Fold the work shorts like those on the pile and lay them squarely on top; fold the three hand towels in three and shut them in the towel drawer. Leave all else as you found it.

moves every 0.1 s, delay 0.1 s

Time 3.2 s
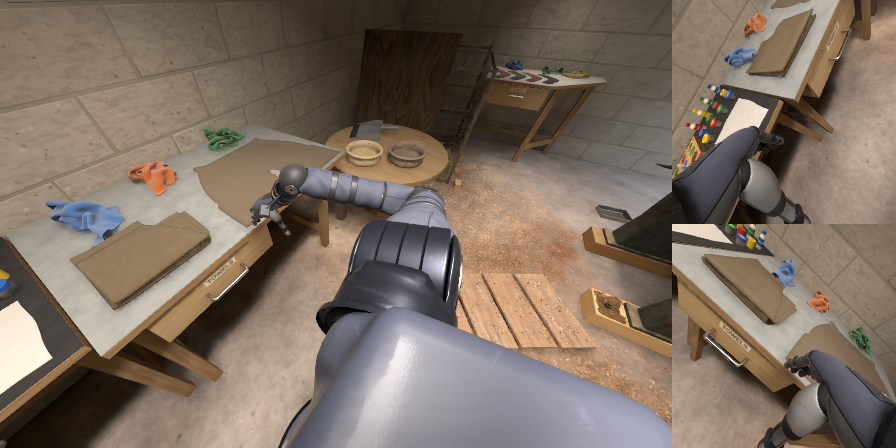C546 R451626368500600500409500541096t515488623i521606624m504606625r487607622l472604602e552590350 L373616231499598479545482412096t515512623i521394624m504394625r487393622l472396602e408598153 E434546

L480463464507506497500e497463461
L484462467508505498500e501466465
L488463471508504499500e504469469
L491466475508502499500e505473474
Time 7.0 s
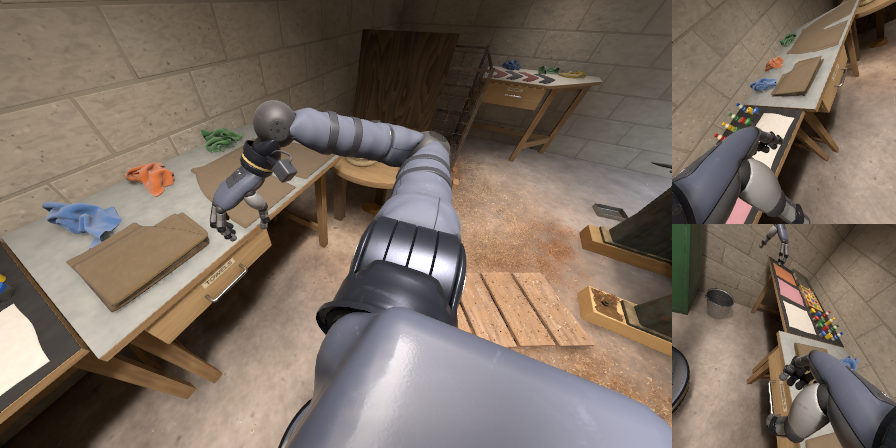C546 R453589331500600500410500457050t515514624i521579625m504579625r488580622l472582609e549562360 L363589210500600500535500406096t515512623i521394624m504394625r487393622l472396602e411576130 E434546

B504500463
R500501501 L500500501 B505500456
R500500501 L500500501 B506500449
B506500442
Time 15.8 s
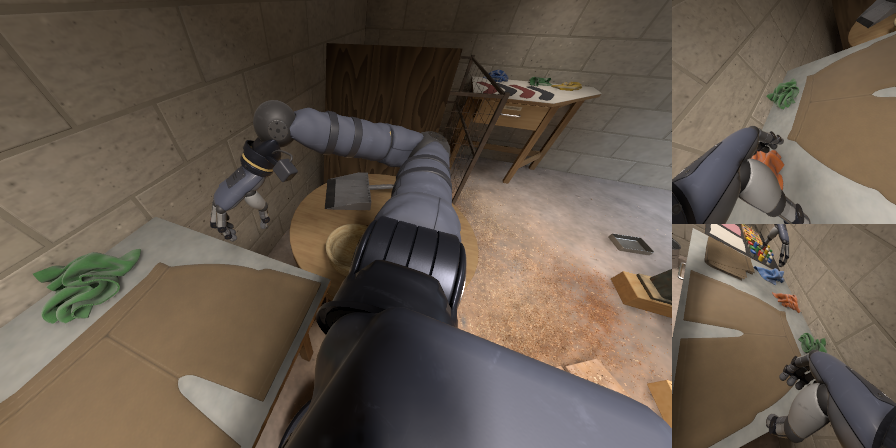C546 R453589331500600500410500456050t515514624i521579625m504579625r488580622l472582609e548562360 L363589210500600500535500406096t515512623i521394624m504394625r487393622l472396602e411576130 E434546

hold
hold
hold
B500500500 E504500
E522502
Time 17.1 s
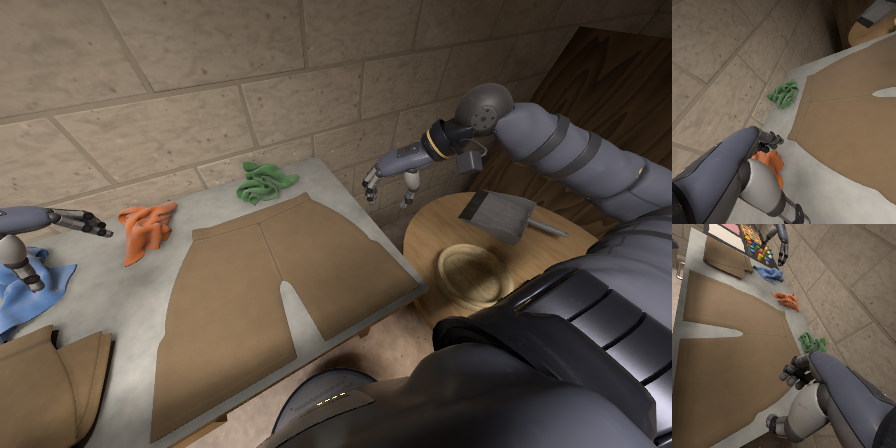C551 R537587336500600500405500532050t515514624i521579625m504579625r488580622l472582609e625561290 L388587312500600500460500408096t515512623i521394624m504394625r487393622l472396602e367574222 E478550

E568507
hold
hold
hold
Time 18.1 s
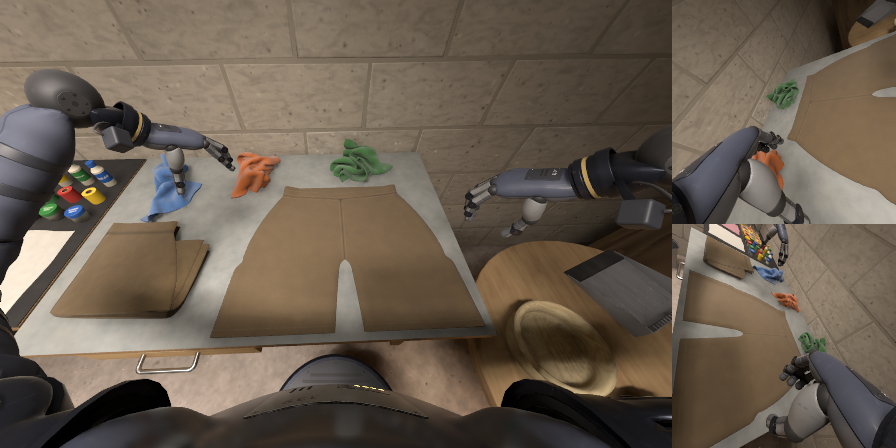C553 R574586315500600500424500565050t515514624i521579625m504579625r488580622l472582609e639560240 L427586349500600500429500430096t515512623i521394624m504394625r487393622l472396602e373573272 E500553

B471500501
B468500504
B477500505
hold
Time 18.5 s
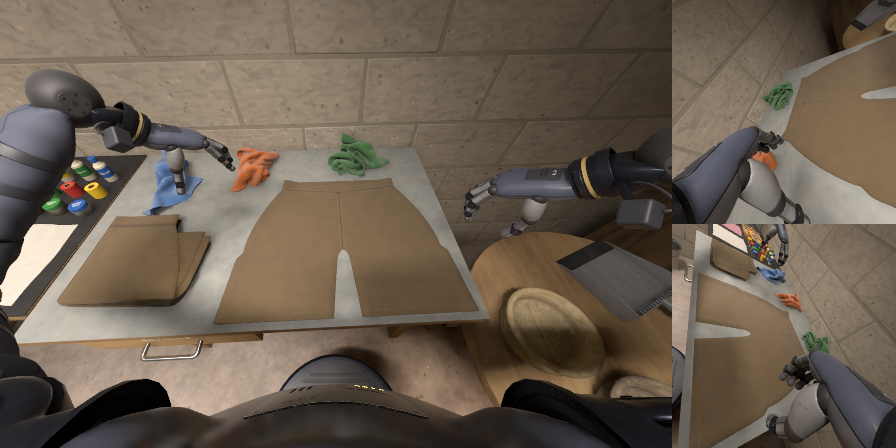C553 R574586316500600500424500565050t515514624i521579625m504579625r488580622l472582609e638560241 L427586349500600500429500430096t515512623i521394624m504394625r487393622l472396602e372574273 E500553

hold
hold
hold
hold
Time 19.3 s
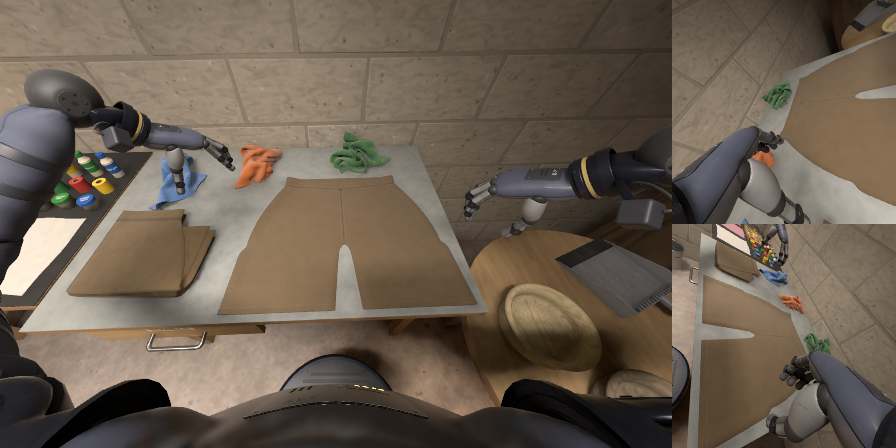C553 R574586315500600500424500565050t515514624i521579625m504579625r488580622l472582609e639560240 L427586349500600500429500430096t515512623i521394624m504394625r487393622l472396602e373573272 E500553

hold
hold
Re499506502
Re498512504
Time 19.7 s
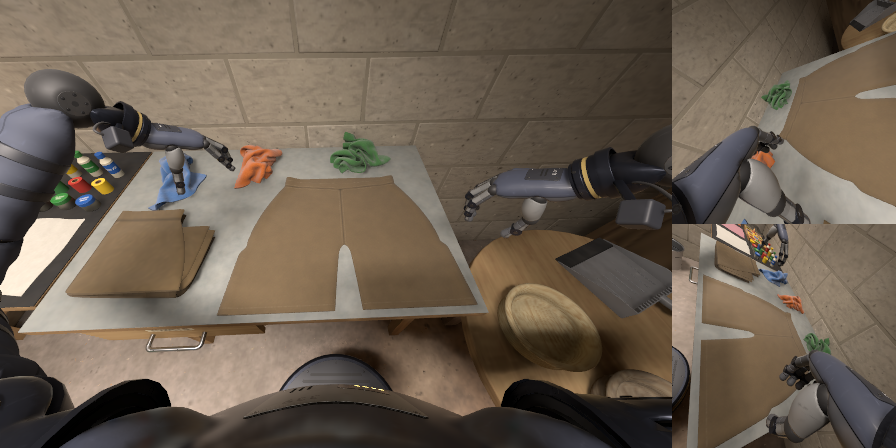C553 R574586315500600500424500565050t515514624i521579625m504579625r488580622l472582609e638561241 L427586349500600500429500430096t515512623i521394624m504394625r487393622l472396602e373573272 E500553

Re498513504 Lt500499500i500501500m500502500r500502500l500501501
R493502499 L502501504t500490501i500510501m500510500r500510500l500507504
R484505499500499500500e501488506 L505503509t500488501i500513501m500512500r500512500l500508504
R478507499e500497511 L507505513t500486501i500513501m500512500r500512500l501508504
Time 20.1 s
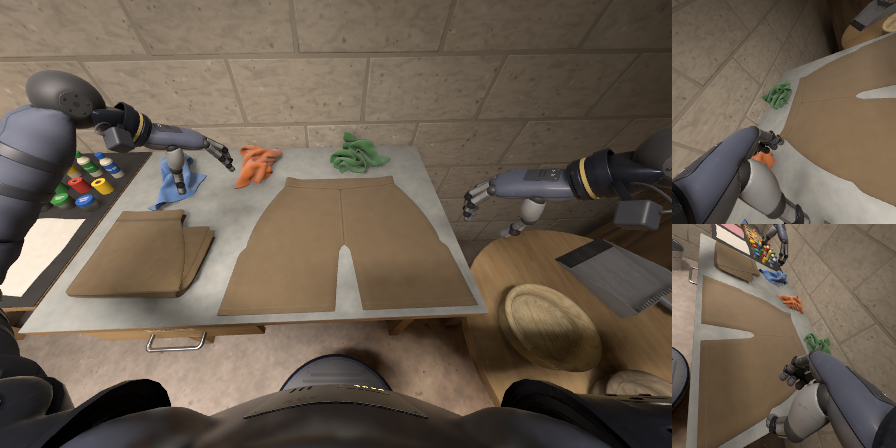C553 R573587315500600500424500565050t515514624i521579625m504579625r488580622l472582609e638563242 L427587349500600500429500430096t515509624i521399625m504398625r488397622l472398604e373574273 E500553

R475508500500499500500e496519520 L507506515500499500500t500487500i500512500m500512500r500512500l501508503
R473508499 L508506516t500488500i500511500m500512500r500512500l500508503
R468510499500498501500 L510506519t500499500i500499500m500503500r500506500l500507502
R459513498 L513509523t500490500i500503500m500502500r500505500l500508501
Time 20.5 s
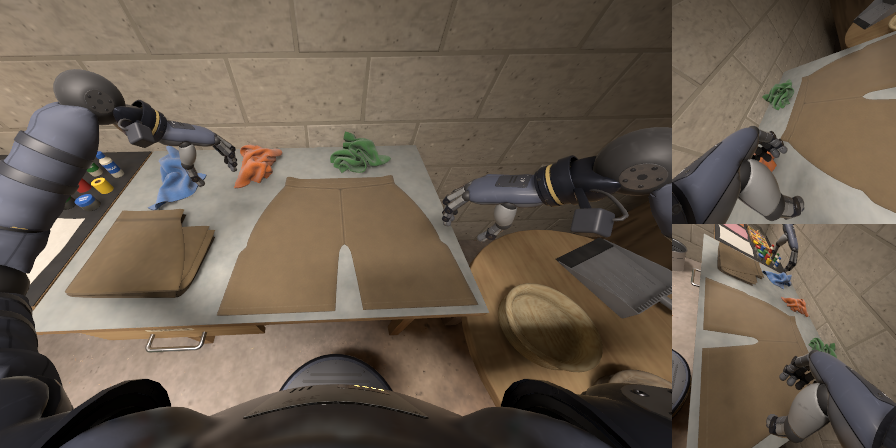C553 R563590315500600499423501564050t515514624i521579625m504579625r488580622l472582609e637568250 L430589355500600500430500429061t515491624i521416626m504414625r488414622l473409609e377576278 E500553

R453514498501498500500 L514511525501499500500t500498500i500504500m500504500l500503500
R450514499501497500500 L514512526t500497500i500503500r500503500l500503499
R450515498500497500500 L514512525500499500500t500498500i500501500m500501500r500502500
R451514497500498500500 L514511524500499500500t501485498i500507499m500503499l500502500
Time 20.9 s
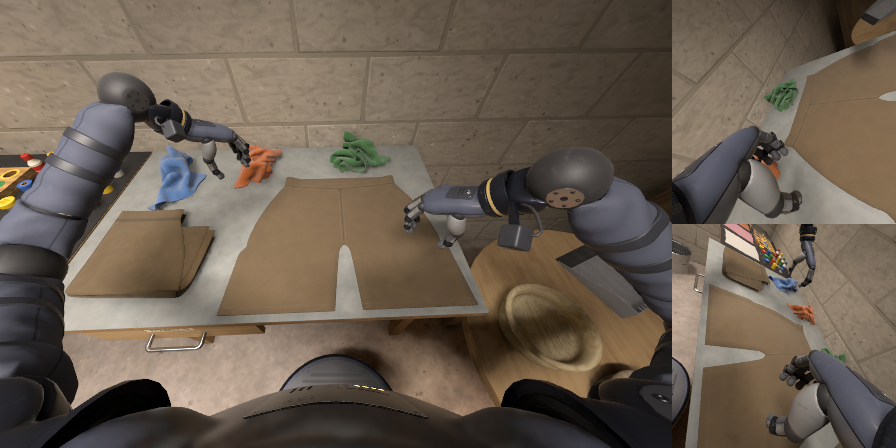C553 R544596314500600500421500561050t515514624i521579625m504579625r488580622l472582609e626583267 L436593366500600500430500428053t515487625i521419626m504419625r488419622l473416609e384578287 E500553

R451514497500498500500 L514511522501499500500t500499500i500502500m500502500
R451514498501498500500 L514512520501499500500
R451513498501497500500 L514512520i500498500
R451513498500497501500 L513512519501499500500
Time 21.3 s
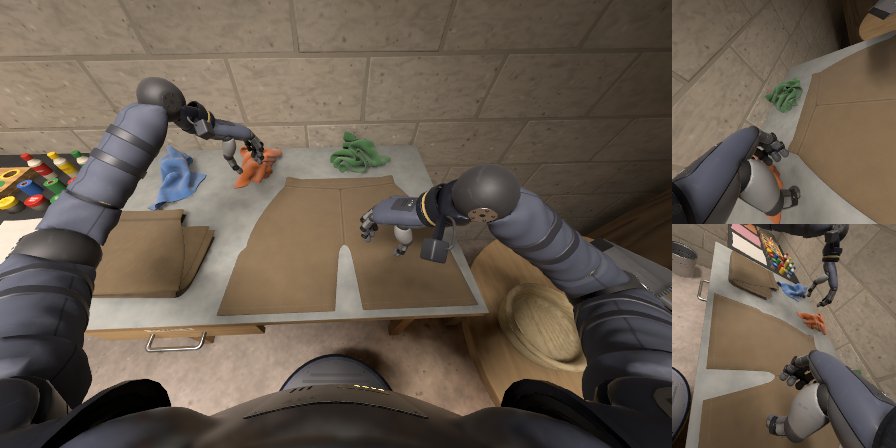C553 R522602313501600500419501559050t515514624i521579625m504579625r488580622l472582609e610594284 L442598375500600500431500428047t515483624i521421626m504421625r488420622l472418609e392580294 E500553

R451513498500498501500 L513513517
R451512496 L513513516500499500500t500501500
R450511494 L513512514
R449510492 L513511513
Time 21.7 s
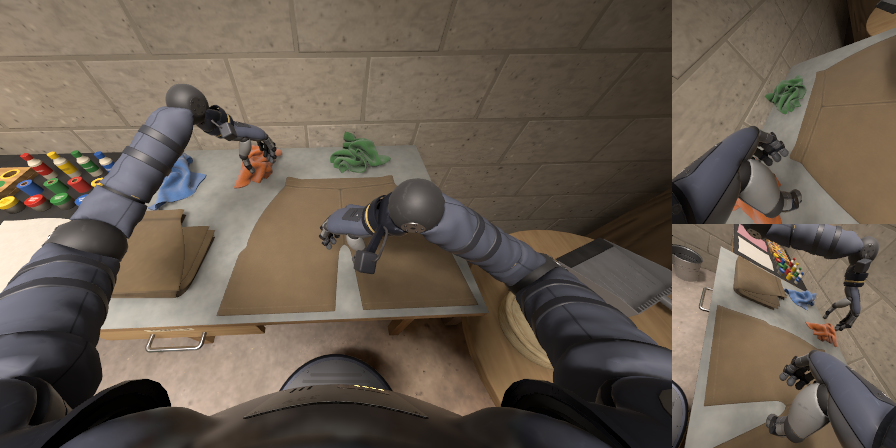C553 R499608312500600500417500556050t515514624i521579625m504579625r488580622l472582609e585601296 L448604384500600499432500427050t515485625i521421625m504421625r488420622l472418609e400581300 E500553

R448509489 L512511513
R448508487 L512511512
R448509485 L513511511501500500500
R449509483 L513512510
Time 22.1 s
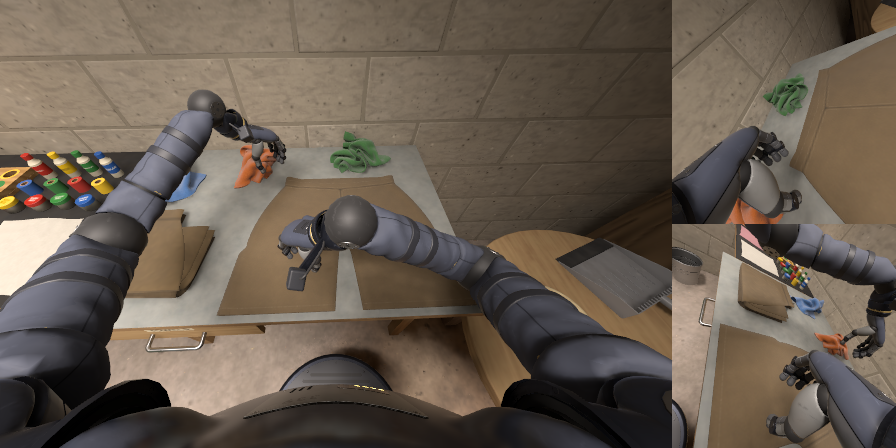C553 R479612308500600500417500556050t515514624i521579625m504579625r488580622l472582609e569603299 L453609389500600500432500427050t515486625i521421625m504421625r488420622l472418609e405582303 E500553

R451509482 L512514510
R452510483e461491505 L511515510
R455513484e469477513 L510517510
R458515487e473471516 L510519510
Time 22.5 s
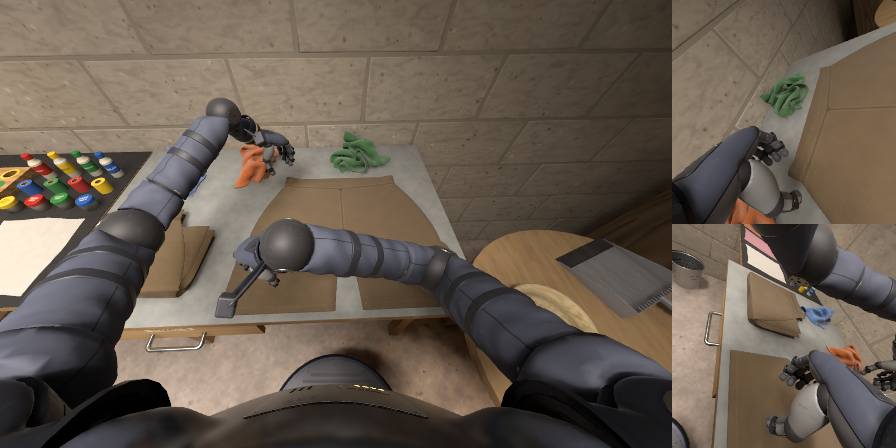C553 R455617300500600500417500556050t515514624i521579625m504579625r488580622l472582609e546600302 L459616394500600500432500427050t515486625i521421625m504421625r488420622l472418609e413583306 E500553

R463519489500499501500e475474512 L509523509
R470525491e479488503 L508527508
R477527493e484502495 L506528507
R483525495 L505524505
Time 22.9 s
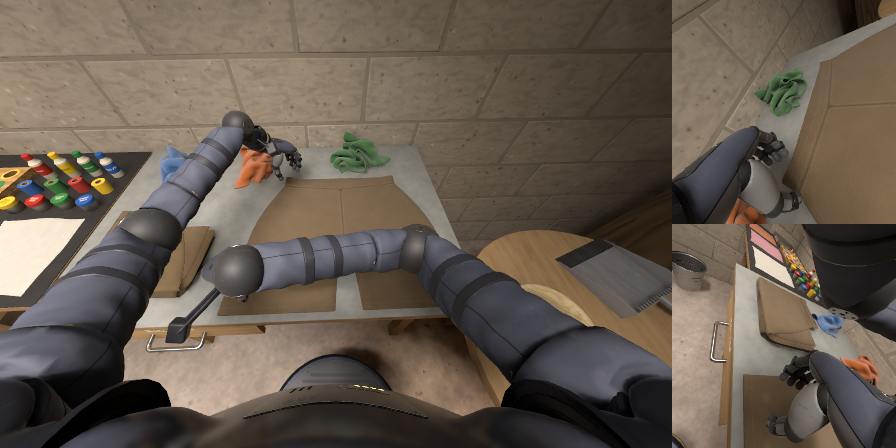C553 R442625296501600500417500555050t515514624i521579625m504579625r488580622l472582609e538594305 L462625397500600500432500427050t515486625i521421625m504421625r488420622l472418609e418585307 E500553

R490518498 L503516503
L502508501
R500501500 L500502500
hold
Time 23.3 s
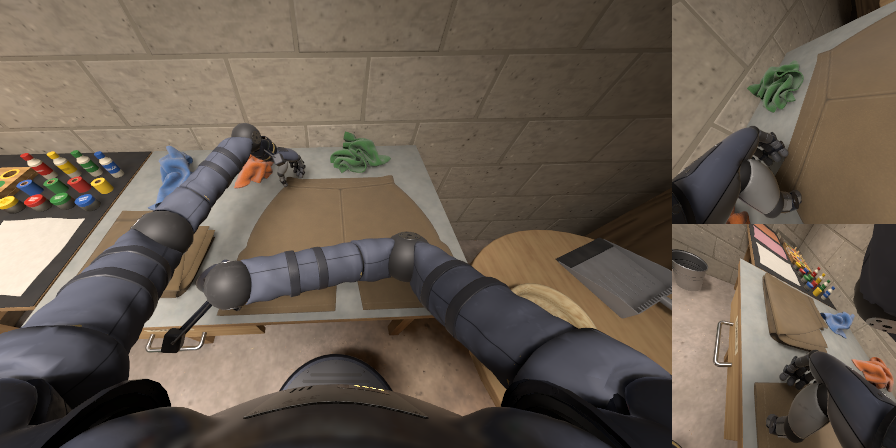C553 R436632295500600500417500555050t515514624i521579625m504579625r488580622l472582609e535596302 L463632399500600500432500427050t515486625i521421625m504421625r488420622l472418609e421587308 E500553

hold
R502503500 L499503499
R504507501 L499506498
R505508502 L500507498
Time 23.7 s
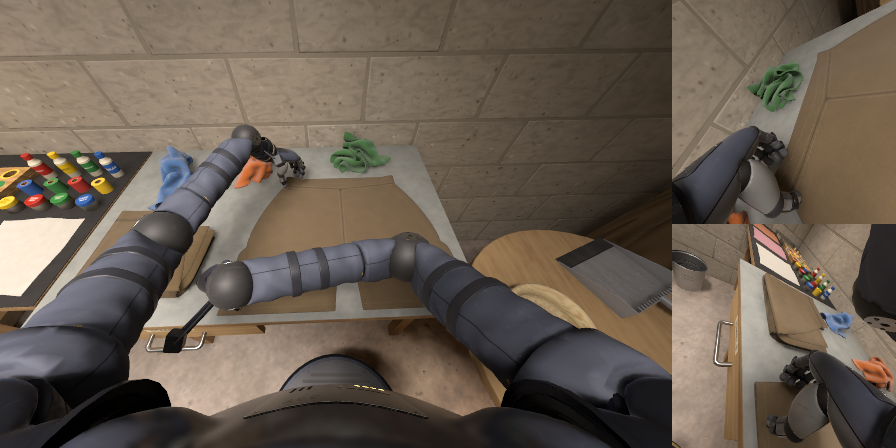C553 R437634295500600500417500555050t515514624i521579625m504579625r488580622l472582609e536597302 L463633398500600500432500427050t515486625i521421625m504421625r488420622l472418609e421587307 E500553

R505507501 L500506498
R503504500 L500504499
hold
hold
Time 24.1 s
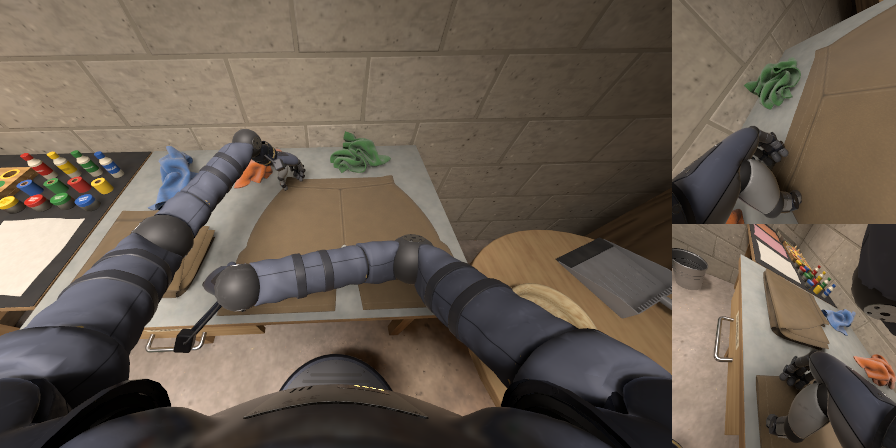C553 R438636295500600500417500555050t515514624i521579625m504579625r488580622l472582609e537598302 L463635398500600500432500427050t515486625i521421625m504421625r488420622l472418609e421588307 E500553

hold
R500501500 L500500500
L500502499
R500501500 L500503499
R500501500 L500503500
R500502500 L500503500
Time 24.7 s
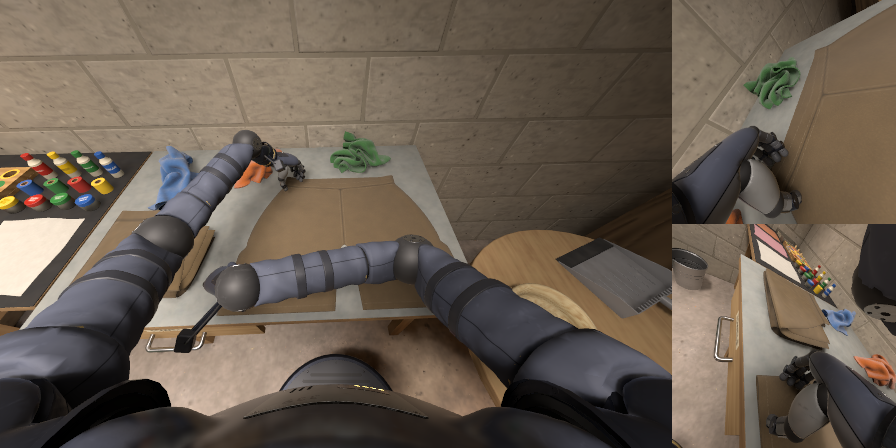C553 R438636295500600500417500555050t515514624i521579625m504579625r488580622l472582609e537598302 L463636398500600500432500427050t515486625i521421625m504421625r488420622l472418609e421589306 E500553

L500503500
R500501500 L500504500
R500501500 L500504500
R500502500 L500503500
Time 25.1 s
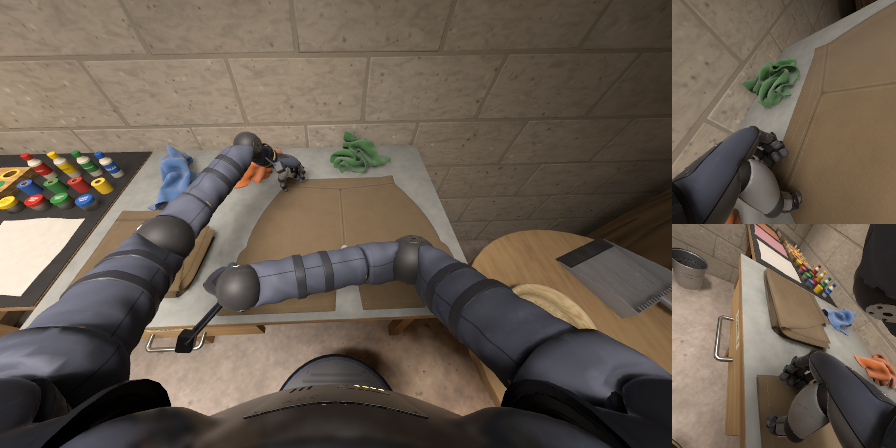C553 R438636295500600500417500555050t515514624i521579625m504579625r488580622l472582609e537598302 L463637398500600500432500427050t515486625i521421625m504421625r488420622l472418609e421589306 E500553

L500503500
R501501500
R501502501 L500503500m500499500
R500502501
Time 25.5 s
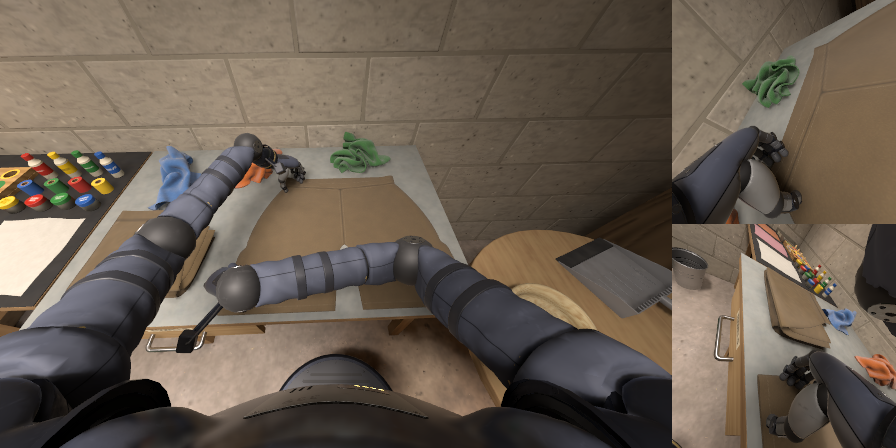C553 R438637295500600500417500555050t515514624i521579625m504579625r488580622l472582609e538599302 L463638398500600501432501427050t515486625i521421625m504421625r488420622l472418609e421589307 E500553

hold
hold
R500500500
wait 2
R500502500 L500503499i500499501
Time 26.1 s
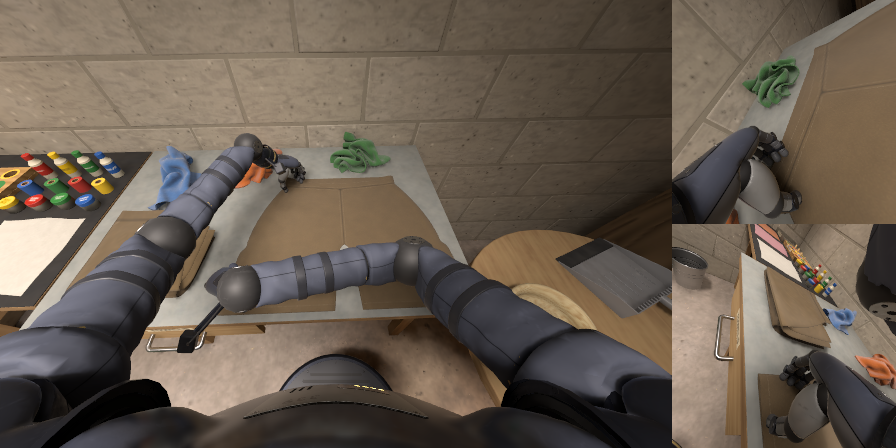C553 R438637295500600500417500555050t515514624i521579625m504579625r488580622l472582609e537599302 L463638398500600501432501427050t515486625i521421625m504421625r488420622l472418609e421589307 E500553

L500504499m499498501
R500502501 Lt500499499
R500502501 L500504500i500499500
R500503501
Rm500501500
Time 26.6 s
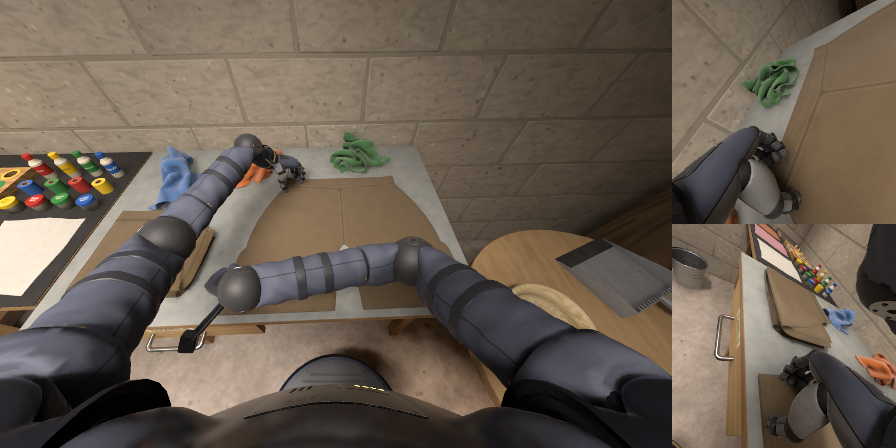C553 R438638296500600500417500555050t515514624i521579625m504579625r488580622l472582609e537599302 L463638398501600501432501427049t515485624i521421626m504421625r488420622l472418609e421589307 E500553

R500503500 Lt500500501
Li501498500m500498501
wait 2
Lt500501500
hold
Li500498499m500498500
Rt501501501
Rt500505500i500495500m500496500r500495500l500494500 Lt500495500i500504500m500505500r500505500l500505500
hold
Ri500495500m500495500r500495500l500494500 Lr500505500l500504500
Rt501505500i500495500m500495500r500495500l500495500 Lt500495500i500505500m500505500r500505500l500505500
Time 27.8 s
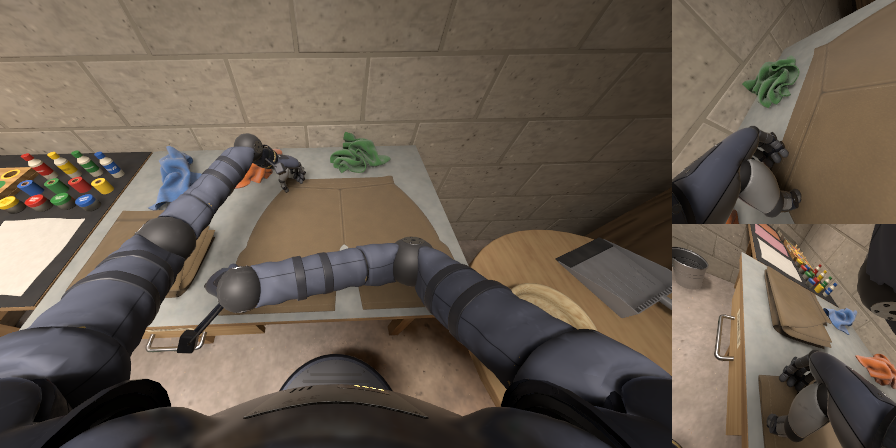C553 R438638295500600500417500555045t514516624i521575626m504576625r488576622l472576609e537599302 L463638398500600501432501427044t515483625i521423625m504424625r488424622l472423609e421589307 E500553

Ri500495500r500495500l500494500 L499505499m500505500r500505500
R500504501t501505500i500494500m500495500r500495500l500495500 Lt500495500i500505500m500505500r500505500l500505500
Rt500506500i500494500m500495500r500495500l500495500 Lt500494500i500505500m500505500r500505500l500505500
R500503501i500494500m500495500r500495500l500495500 Lm500505500r500505500l500505500
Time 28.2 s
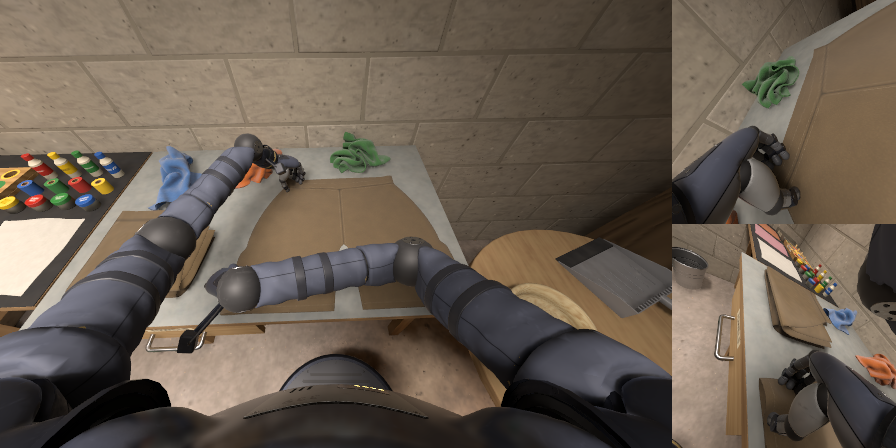C553 R438638296500600500417500555038t514517625i521569626m504571625r488570622l472569609e537599302 L463638398500600501432501427037t515480625i521428625m504429625r488430622l472428609e421589307 E500553

Rt501506500i500494500m500495500r500495500l500495500 Lt500493499i500505500m500505500r500505500l500505500
Rt501507500i500494500m500495500r500495500l501495500 Lt500492499i500505500m500505500r500505500l500505500
Rt501507500i500494500m500495500r500495500l501495500 Li500505500m500505500r500505500l500505500
Rt501508500i500493500m500495500r500494500l500495500 Lt500495500i500505500m500505500r500505500l500506500
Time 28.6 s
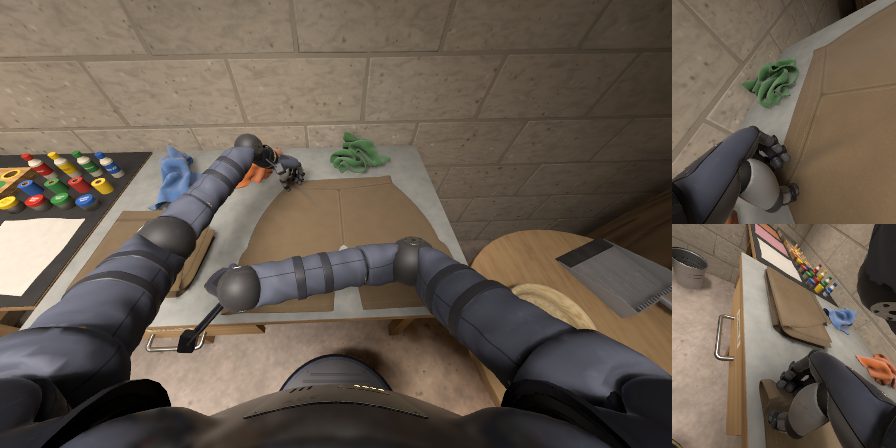C553 R438638296500600500417500555030t514520625i521563626m504567625r488564622l472564609e537599302 L463638398501600501432501427028t515475625i521432625m504433625r488436622l472434609e421589307 E500553

Rt501509499i500493499m500495500r500494500l500495500 Lt500495500i500506500m500505500r500505500l500506500
Rt501509499i500493499m501495500r500494500l500495500 Lt500494500i500506500m500505500r500506500l500506500
Rt501509500i500493500m501494500r500494500l500495500 Lt500493500i500506500m500505500r500506500l501506500
Rt501507500m500494500r500494500l500495500 Lt500492500i500507500m500505500r500506500l501506500
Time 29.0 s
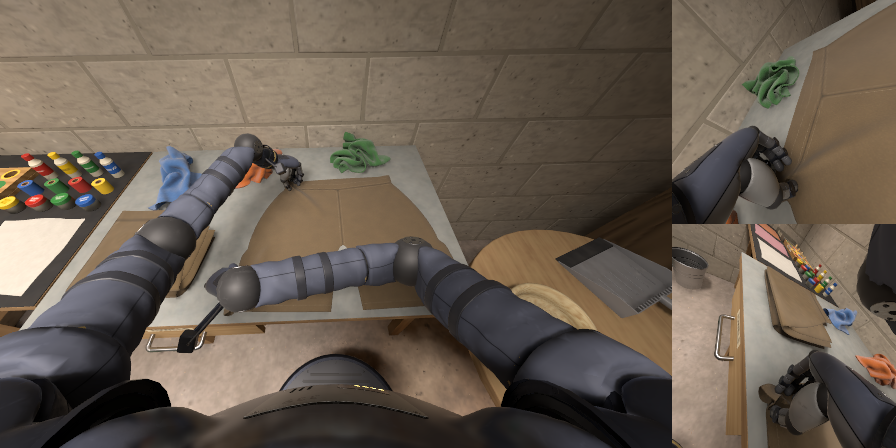C553 R438638296500600500417500555015t515528625i521554626m504560626r488556622l472556609e537599302 L463638398501600501432501427018t516471625i521438626m504439626r488444622l472443609e421589307 E500553

Rt500507500i500494499m500494500r500494499l500495500 Lt499491499i500507499m500506499r500506500l500506500
Rt501509499i500494498m500494499r500494499l500495500 Lt499490499i500508499m500506500r500506500l500506500
Rt501510499m500494499 Lt499495499i500508499m500505500r500505499
Rt501504499m500494499 Lm500505500
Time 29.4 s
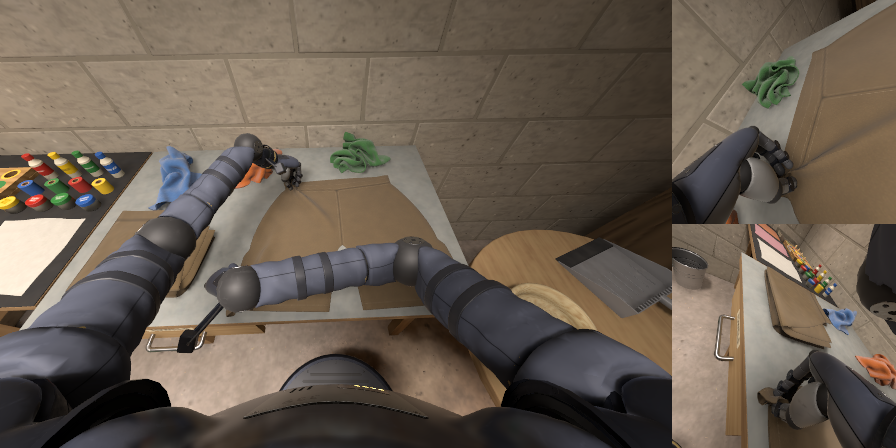C553 R438638296500600500417500555004t514532625i521549625m504554626r487549622l472550609e537599302 L463638398501600501432501427006t516467626i521445626m504446626r487451622l472450610e421589307 E500553

Rm500494500 Li500507499m500506500
R500503501t501505499i500499500m500496500 L498505500i500506499m500506500
Rt502519495i499494498m501497498 L498505500t500488497m500502499
R501504500t504531488i498487494m501494495 Lt501474491i498510496m500504497
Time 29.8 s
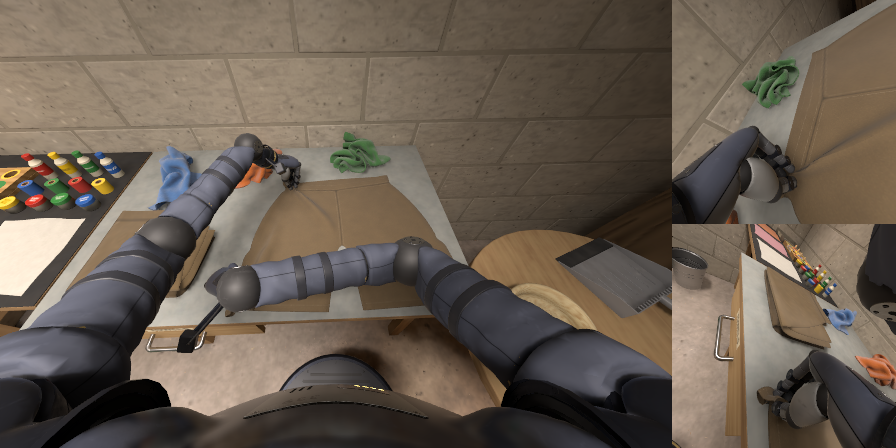C553 R438638296500600500417500555003t514532625i522549625m503550626r487548621l472549609e537599302 L463638398500600501432501427002t516467626i522450625m504451626r487453621l472451610e421589307 E500553

Rt506539482i497481491m501490494 Lt503463484i498515493m501507495
Lt504460481i498518491m501508495
Lm501507496
hold
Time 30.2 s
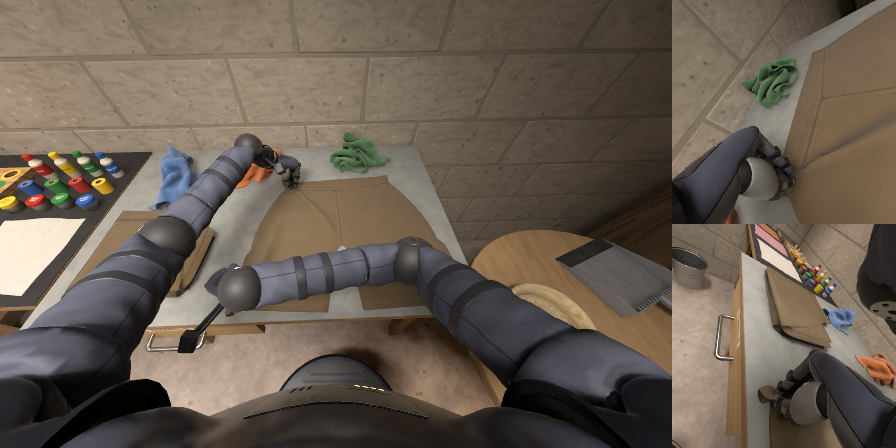C553 R438638296500600500417499555000t514536625i522550626m503551626r487548621l472549609e537599302 L463638398500600500432501427000t515464625i520450625m505453624r487453621l472451610e421589307 E500553

Rt505537482
hold
Lm499508496
hold
R500504501
L500505501t504461481i498520490
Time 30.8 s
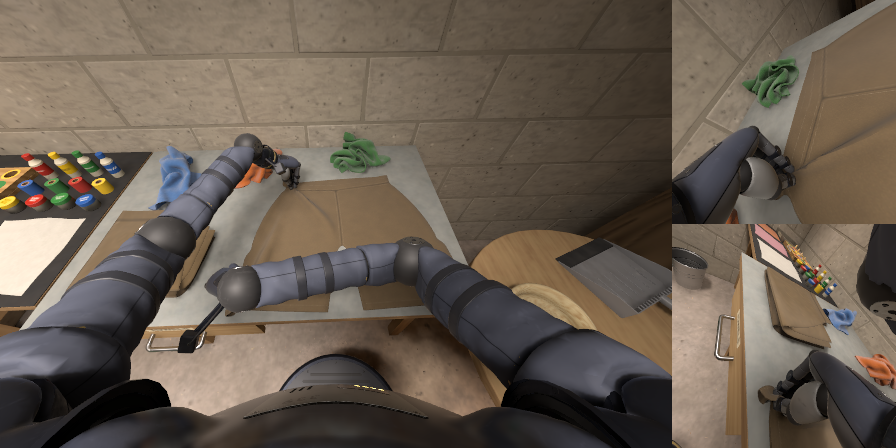C553 R438638296500600500417500555000t514537625i522550626m503551626r487548621l472549609e537599302 L463638398500600501432501427000t515463625i521450626m503454624r487453621l472451610e421589307 E500553

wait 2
Li497521490
L500505500
R500503501
Lm502507497
hold
L500504500
R500504501
hold
R500504500500501499500 L500505500
hold
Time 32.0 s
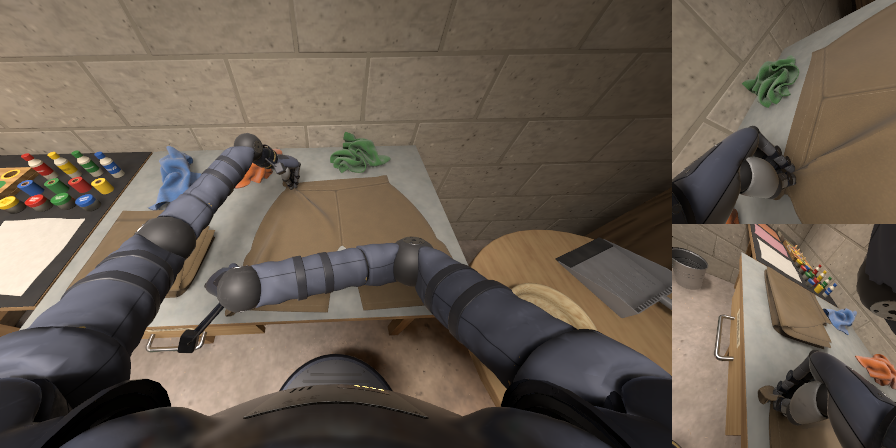C553 R438638296500600500417500556000t514537625i522550626m503551626r487548621l472549609e537599302 L463638398500600501432501427000t516463626i522450626m503455624r488453621l472451610e421589307 E500553

hold
R501498501 L500501500
R502492501 L501498500
R503483502 L502493501499500501500
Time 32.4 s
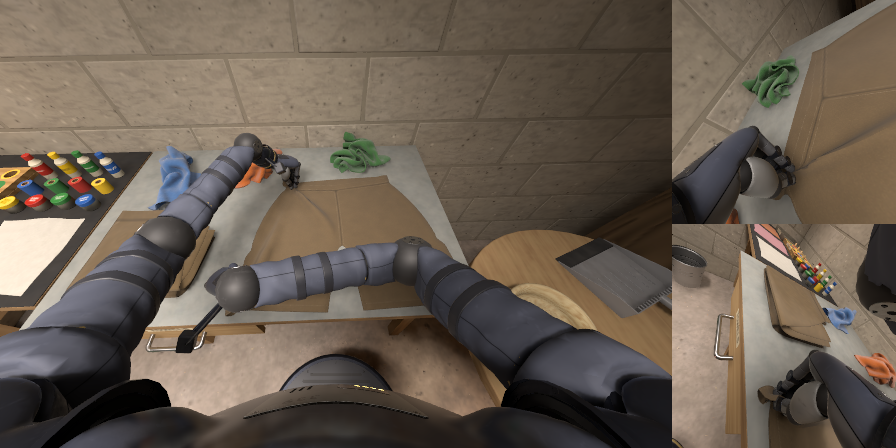C553 R439636295501600500417500556000t514537625i522550626m503551626r487548621l472549609e537598302 L463637398500600500432500427000t516461625i522449626m503454625r488453621l472451610e421589306 E500553

R504476502500499501500 L503487501
R506473501 L504483500500499500500t504463481
R507472501499500501500e504480513 L504483500500499500500t504468483m502507496
R509471502499500501500e507473517 L505484501m502507496
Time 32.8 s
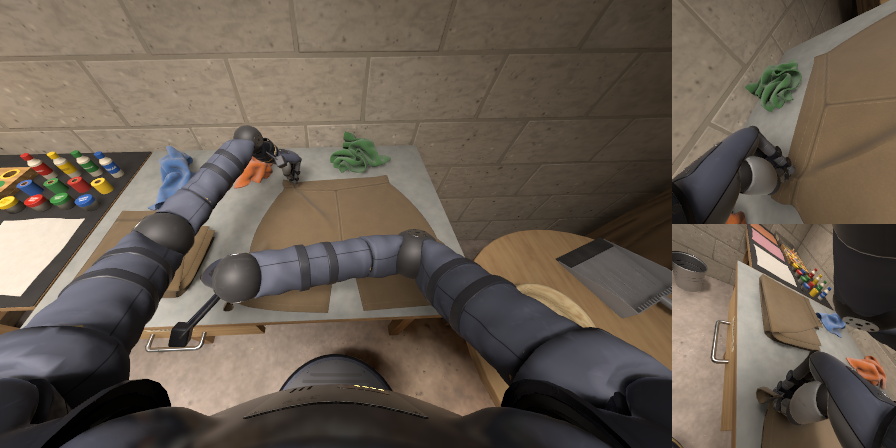C553 R441627296500600500417500555000t514537625i522550626m503551626r487547621l472549609e538596304 L464632398500600500433499426000t513451622i522452625m503455624r487453621l472451610e421587307 E500553

R511471502500500502500e508470517 L507484501500499501500t506474485
R513473501e511471516 L508485500t502506502i499499500m501495501r500496500l500498500
R515474501500500502500e513469515 L509484500500499501500i499498500l500496500
R516474501e515465515 L509485501t502504502i499501500
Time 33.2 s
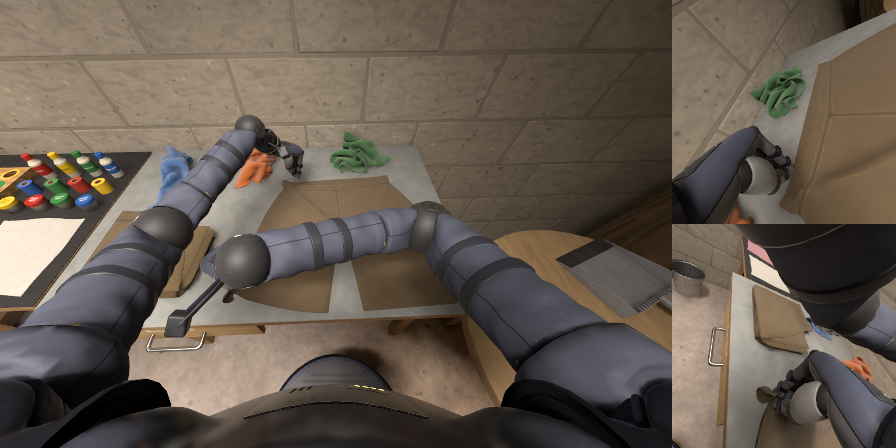C553 R446614297496600500417497555000t514537625i522550626m503551626r487547621l472549609e543581312 L467625398498600500434498425000t514453623i522447626m504453624r488450621l473450609e422584309 E500553

R517475502499501502500e517462514 L509486501500499501500t503484493i498513495m501502498
R518475502499502502500e518471510 L510487501500498501500t502488495i498511496m500501499
R519476502 L511487500t501498498i499506497m500499500
R521477501500501502500 L512487500500499501500t500504500i499503499m499498501
